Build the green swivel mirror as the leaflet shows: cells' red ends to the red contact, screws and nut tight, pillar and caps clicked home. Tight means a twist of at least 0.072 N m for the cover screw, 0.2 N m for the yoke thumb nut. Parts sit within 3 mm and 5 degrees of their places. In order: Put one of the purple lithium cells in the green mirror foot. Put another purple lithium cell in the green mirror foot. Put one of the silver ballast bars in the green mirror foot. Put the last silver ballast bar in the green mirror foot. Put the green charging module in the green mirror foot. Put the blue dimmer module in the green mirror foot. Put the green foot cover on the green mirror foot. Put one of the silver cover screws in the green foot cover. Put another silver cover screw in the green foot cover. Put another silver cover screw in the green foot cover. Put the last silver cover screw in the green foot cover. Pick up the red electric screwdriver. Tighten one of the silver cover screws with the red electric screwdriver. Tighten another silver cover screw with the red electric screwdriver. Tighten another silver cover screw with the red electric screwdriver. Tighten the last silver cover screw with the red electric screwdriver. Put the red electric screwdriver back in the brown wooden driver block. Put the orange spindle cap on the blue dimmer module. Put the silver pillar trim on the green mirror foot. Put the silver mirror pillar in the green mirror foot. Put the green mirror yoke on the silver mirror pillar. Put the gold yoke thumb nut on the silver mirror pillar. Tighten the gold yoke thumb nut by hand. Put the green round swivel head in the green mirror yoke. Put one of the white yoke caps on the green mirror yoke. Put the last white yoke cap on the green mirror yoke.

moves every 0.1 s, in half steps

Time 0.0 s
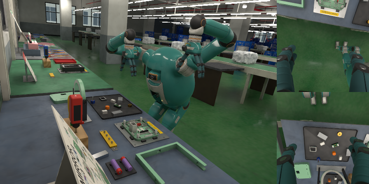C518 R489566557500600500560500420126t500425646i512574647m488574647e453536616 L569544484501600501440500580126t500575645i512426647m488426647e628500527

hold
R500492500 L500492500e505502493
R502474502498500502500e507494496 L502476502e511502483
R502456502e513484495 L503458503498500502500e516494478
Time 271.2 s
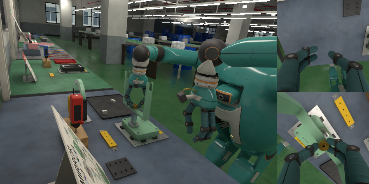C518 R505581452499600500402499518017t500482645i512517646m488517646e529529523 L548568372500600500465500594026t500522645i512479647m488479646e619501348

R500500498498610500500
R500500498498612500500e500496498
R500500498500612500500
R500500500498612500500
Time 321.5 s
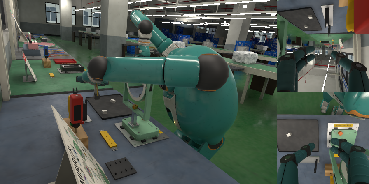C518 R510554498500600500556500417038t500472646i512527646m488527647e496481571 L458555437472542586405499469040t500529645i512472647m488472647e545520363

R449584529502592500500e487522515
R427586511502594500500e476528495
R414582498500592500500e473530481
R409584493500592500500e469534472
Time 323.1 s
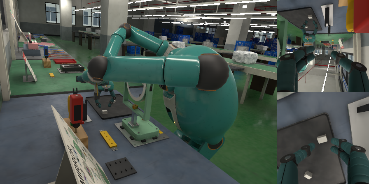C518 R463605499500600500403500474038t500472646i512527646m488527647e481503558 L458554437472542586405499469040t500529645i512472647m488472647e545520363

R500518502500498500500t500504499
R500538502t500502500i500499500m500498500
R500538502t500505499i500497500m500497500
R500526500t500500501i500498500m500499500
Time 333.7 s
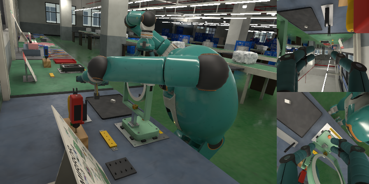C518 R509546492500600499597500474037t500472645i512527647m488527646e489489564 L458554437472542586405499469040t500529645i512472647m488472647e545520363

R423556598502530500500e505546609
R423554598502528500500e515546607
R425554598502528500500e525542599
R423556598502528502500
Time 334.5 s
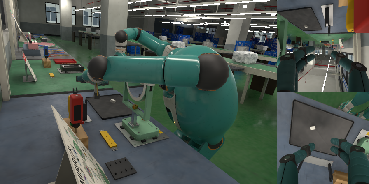C518 R477569532500600500578500437037t500472645i512527647m488527646e500508605 L458554437472542586405499469040t500529645i512472647m488472647e545520363

R454598561502518502500e512532526
R473616534500510502500e498534511
R490622512e483542495
R500608500
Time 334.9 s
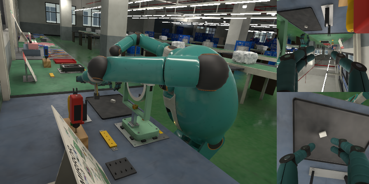C518 R469592544500600500570500429037t500472645i512527647m488527646e500516608 L458554437472542586405499469040t500529645i512472647m488472647e545520363

R502578498
R502544500
R500514500
R500500500500500500500
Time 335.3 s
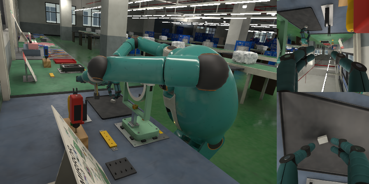C518 R469606544500600500570500429037t500472645i512527647m488527646e498521607 L458554437472542586405499469040t500529645i512472647m488472647e545520363

hold
R500500498
R500516498
R500536498
R500538500
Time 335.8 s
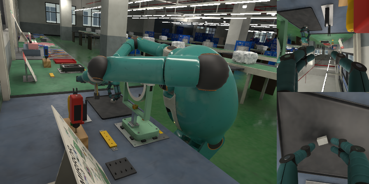C518 R469610543500600500570500429037t500472645i512527647m488527646e497523607 L458554437472542586405499469040t500529645i512472647m488472647e545520363

R500528500
R498514500
hold
R500500500
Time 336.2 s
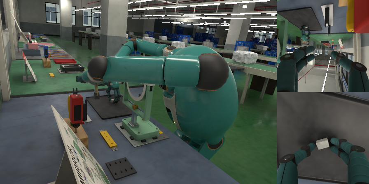C518 R468614543500600500570500429037t500472645i512527647m488527646e496525606 L458554437472542586405499469040t500529645i512472647m488472647e545520363

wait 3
Rt500504501i500495500m500496501
hold
Rt500504500i500494500m500495500
Rt500506500i500494500m500494500
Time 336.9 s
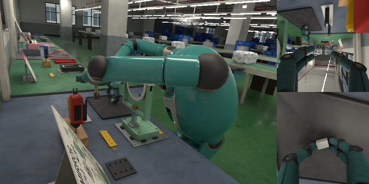C518 R468614543500600500570500429029t500476646i512522647m488523647e496525606 L458554437472542586405499469040t500529645i512472647m488472647e545520363

Rt500506500i500495500m500494500
Rt500505500i500494500m500495500
Rt500499500i500499500m500494500
Ri500499499m500494499
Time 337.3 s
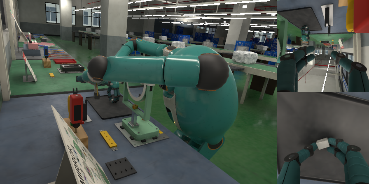C518 R468614543500600500570500429022t500479646i512520648m488517647e496525606 L458554437472542586405499469040t500529645i512472647m488472647e545520363

Rm500494500
Rm500495500
Rm500495500
Rm500495500
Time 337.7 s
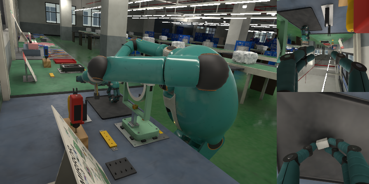C518 R468614543500600500570500429020t500477646i512520647m488510647e496525606 L458554437472542586405499469040t500529645i512472647m488472647e545520363

Rm500495500
Rt500503499m500499499
Rt500507498i500495499m500497498
Rt500510497i500493498m500495497
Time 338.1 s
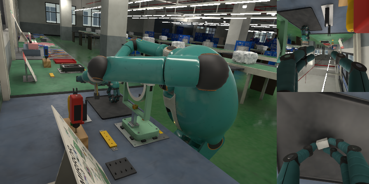C518 R468614543500600500570500429017t500479646i512520647m488507646e496525606 L458554437472542586405499469040t500529645i512472647m488472647e545520363

Ri500492498
Rt500508497i500491497
Ri500490497
Rt500508497
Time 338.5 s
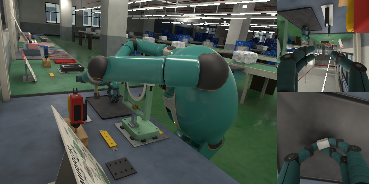C518 R468614543500600500570500429014t500481645i512520647m488504645e496525606 L458554437472542586405499469040t500529645i512472647m488472647e545520363

Ri500489496
R500490500t500508497
R500468500
R502440491500506500500t500509497m500497499
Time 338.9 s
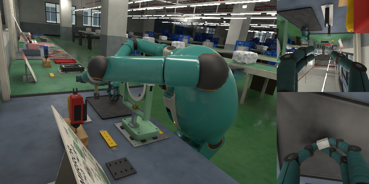C518 R468611543500600500570500429014t500481645i512520647m488504645e497524607 L458554437472542586405499469040t500529645i512472647m488472647e545520363

R509414474500522500500i500488496e502456491
R518400451500542500500
R526400429500560500500t500510497
R531410416500572498500t500511496i500487496m500497499
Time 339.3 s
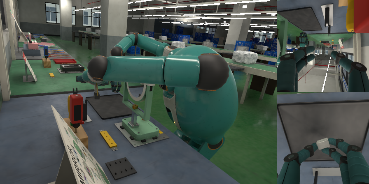C518 R471593536499600500552501415014t500481645i512520647m488504645e495515603 L458554437472542586405499469040t500529645i512472647m488472647e545520363

R532412411500578498500
R532412411500578498500e473448430
R532412411500578500500
R532412411500578500500
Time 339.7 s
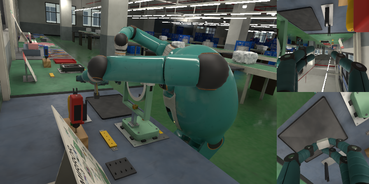C518 R478573516499600500496500400013t500481645i512520647m488503645e489504587 L458554437472542586405499470040t500529645i512472647m488472647e545520363

R532414411498576498500
R532412411498576500500e501438418
R532412411500578500500e511432416
R532412411500578500500e518436412
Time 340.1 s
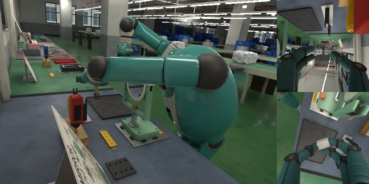C518 R486553497500600501441500419013t500481645i512520647m488503645e489490569 L458555437472542586405500469040t500529645i512472647m488472647e545520363

R533412413498576500500e528438418
R529428424498568500500e529448426
R522452440498554500500e525462446
R514478462498534500500
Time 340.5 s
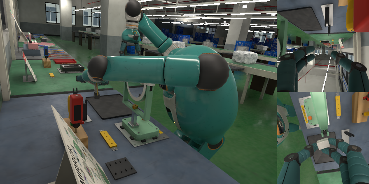C518 R494535477500600500406500465013t500481645i512520647m488503645e495479552 L458554437472542586405499469040t500529645i512472647m488472647e545520363

R505494483500516500500
hold
hold
R494518501498502500500
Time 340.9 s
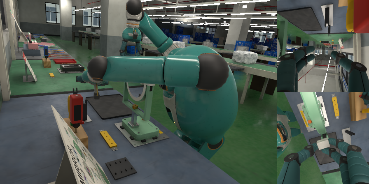C518 R494534475500600501404500471013t500481645i512520647m488503645e495478550 L458554437472542586405499469040t500529645i512472647m488472647e545520363

R490536502500506500500t500510497i500486495m500498500
R492536502
R496524501500502500500
R500512500
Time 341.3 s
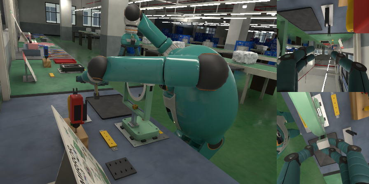C518 R493541475500600501403500474013t500481645i512520647m488504645e493480550 L458554437472542586405499469040t500529645i512472647m488472647e545520363

hold
hold
hold
R500502500
R500506500
